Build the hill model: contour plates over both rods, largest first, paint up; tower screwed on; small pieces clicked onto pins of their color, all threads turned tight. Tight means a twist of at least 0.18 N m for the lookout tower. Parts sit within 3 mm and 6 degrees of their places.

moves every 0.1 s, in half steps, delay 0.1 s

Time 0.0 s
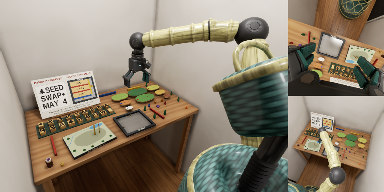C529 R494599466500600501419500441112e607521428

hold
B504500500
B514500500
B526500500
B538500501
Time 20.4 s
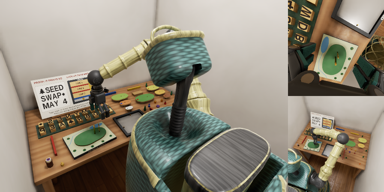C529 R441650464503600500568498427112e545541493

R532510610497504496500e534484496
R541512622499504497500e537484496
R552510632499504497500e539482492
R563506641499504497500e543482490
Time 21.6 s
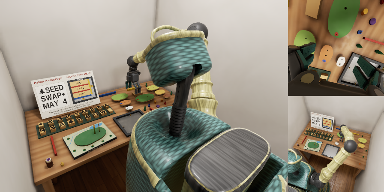C529 R491650549501600497562497421112e575533489

R588488575504504500500e526490490
R572490559504502500500e521492491
R556492543504502500500e516494493
R537494528e508496493
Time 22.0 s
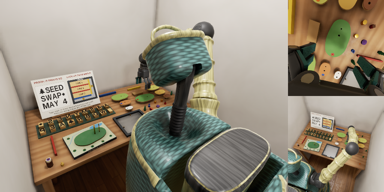C529 R506648562500600499560499420112e580532488

R518496513e500496496
Re498496496
hold
hold
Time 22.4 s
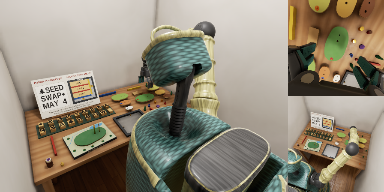C529 R510648565500600500560500420112e581531487

hold
R499520497
R499538497
R500542500
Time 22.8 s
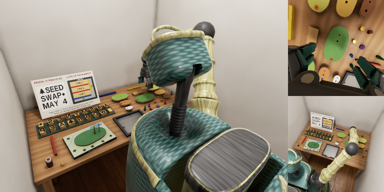C529 R510652564500600500560500420112e580533488

R500536500
R499524497
R499514497
R500506500
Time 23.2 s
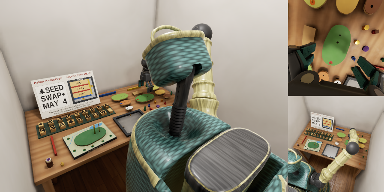C529 R510657565500600500560500420112e579534490

R500504500
hold
hold
hold
hold
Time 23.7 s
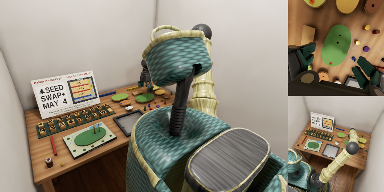C529 R510658565500600500560500420112e578535491

hold
R497530498
R495560497502498501500
R494576499
R497574498
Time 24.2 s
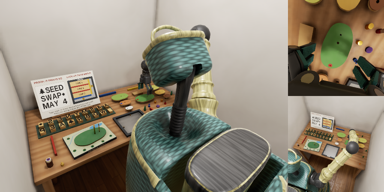C529 R509667564500600500560500420112e575539494

R499560497
R499540497
R499520497
hold
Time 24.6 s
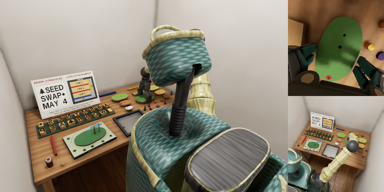C529 R509679564500600500560500420112e572543498

hold
R500496500500500500481
R500498500
hold
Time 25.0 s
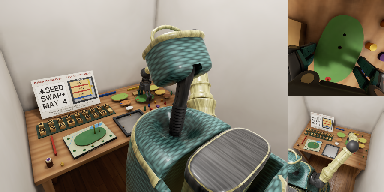C529 R509678564500600500560500420106e573543498

hold
R498498499
R498484499
R500468500
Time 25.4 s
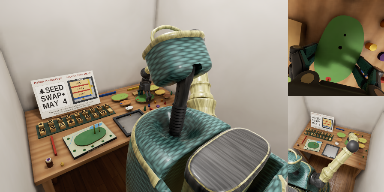C529 R509678564500600500560500420106e573542497

R501458498
R499460497
R498474499
hold
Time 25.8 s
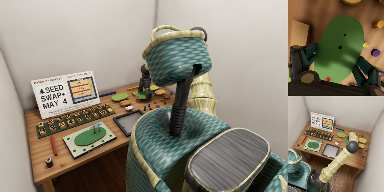C529 R509670564500600501560500420106e575539495

hold
hold
hold
R481490473
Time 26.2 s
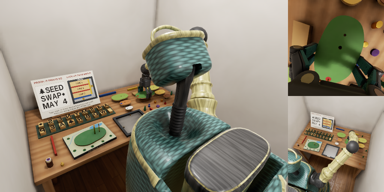C529 R509670564500600500560500420106e575539495

R461482443
R445474418500498500500
R435470404
R432472397498498499500
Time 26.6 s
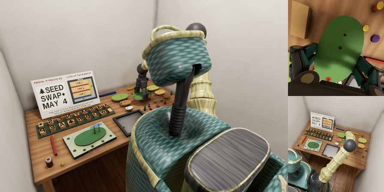C529 R498666548500600501561501421106e569531487

R430472396498498499500
R430472396500496500500
R430472396
R430478396497498501500
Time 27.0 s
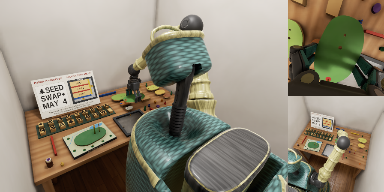C529 R483660526500600501563501422106e558522476

R430482396497498501500
R430484396497496501500
R428484395
R428484395
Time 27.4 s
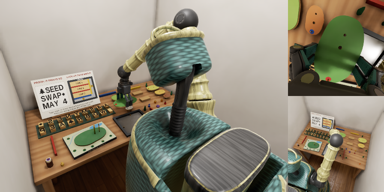C529 R468657503500600500564500423106e547517465

R427484397500498500500
R428486395499496502500
R429488393499496502500
R428492395
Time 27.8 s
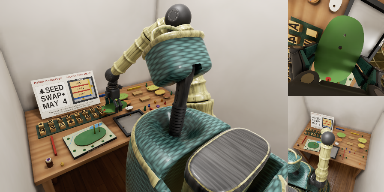C529 R453654480500600501566501425106e536513453

R427496397497498501500
R427498397
R429498398499498502500
R433498400499496502500
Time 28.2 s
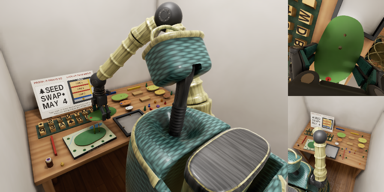C529 R437654458500600501567500425106e523513441

R436502406
R452516434
R470526460
R485524482
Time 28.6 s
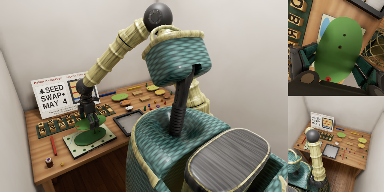C529 R428656443500600500567500426106e515514434

R496514495
R500508500500500500500
hold
hold
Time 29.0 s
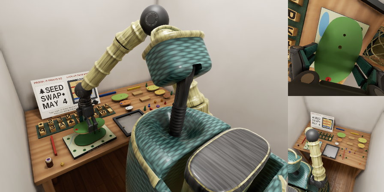C529 R427659442500600500567500426106e511516434

R500500500
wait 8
R502500501
hold
hold
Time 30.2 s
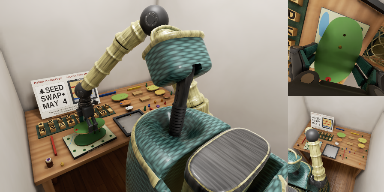C529 R427660442500600500567500426106e511516434

hold
R501500498504500498500
R501502498509498496500e488500477
R499504497511498497500e488502481
R498506499
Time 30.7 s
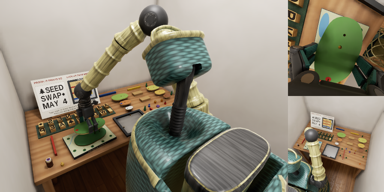C529 R427660442502600504568502427106e509516431

R500506500e497506510
R500506500
R501506498
R500498500
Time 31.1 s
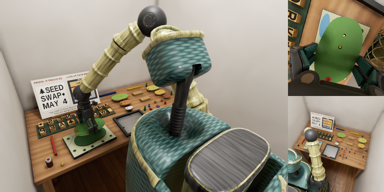C529 R427661442502600506568503427106e509517432

hold
hold
hold
hold
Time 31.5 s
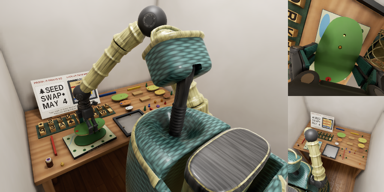C529 R427661442502600505568503427106e509517433

hold
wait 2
R499498497
R499500497
R501504498
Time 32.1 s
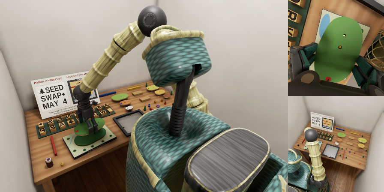C529 R427661442502600505568503427106e509517432

R500508500
R500508500
hold
hold
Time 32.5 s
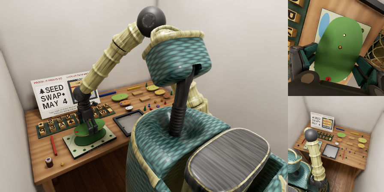C529 R427663442502600505568503427106e508517432

hold
hold
R500520500
R500542500
R500554500
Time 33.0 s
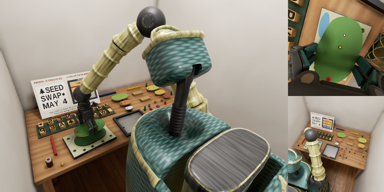C529 R427665442502600505568503427106e505519433

R500554500
R501544498
R500530500e482518515
R500514500
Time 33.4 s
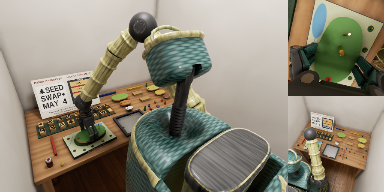C529 R427676442502600506568503427106e499524434

R502504501500500500500
hold
hold
R500500500500500500510
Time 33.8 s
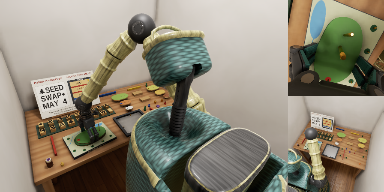C529 R427677442502600505568502427106e499524435

hold
hold
R499500497
R499494497
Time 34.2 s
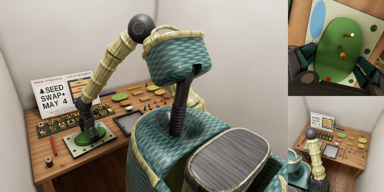C529 R427677442502600505568502427112e499524435

R500468500
R501436503
R506410515
R508402534
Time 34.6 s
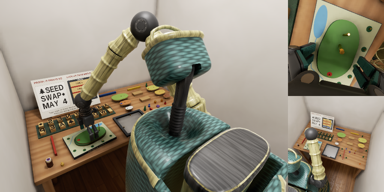C529 R427668442502600505568503427112e507518435

R515420566498502499500
R522446595
R526472613498504499500
R528486617
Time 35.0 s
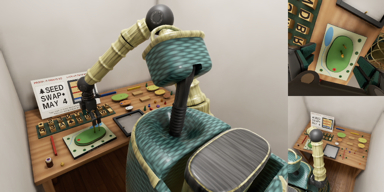C529 R430653455502600505568502426112e518515442

R528490617500504500500
R528492617500506500500
R527496619499506502500
R529498620499506502500
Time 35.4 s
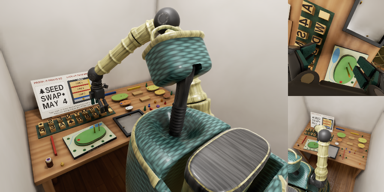C529 R436650481502600503565501424112e527518457

R529500620
R527500619500504500500
R527504619500506500500
R527506619500506500500
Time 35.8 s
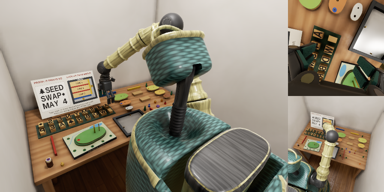C529 R443650510501600501562500421112e536526474

R529508620500504500500
R528508617500504500500
R528510617502504501500
R526512616502504501500
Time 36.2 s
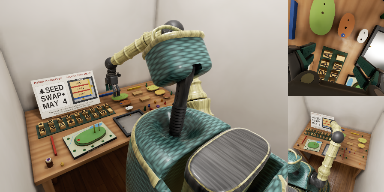C529 R449652536501600500559499419112e540535486

R527514611500504500500
R524516601500504500500
R517522576
R508526546
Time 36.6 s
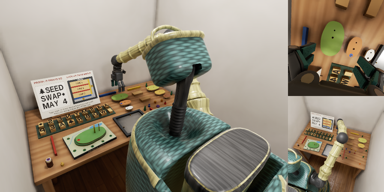C529 R455654557501600499557499418112e541543494

R503522520
R500514504502500501500
hold
R499504497
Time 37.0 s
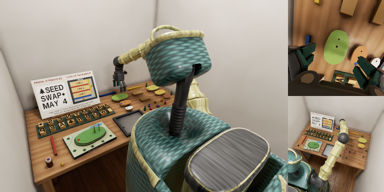C529 R456659564500600499557499418112e541548497

R498502499
hold
hold
hold
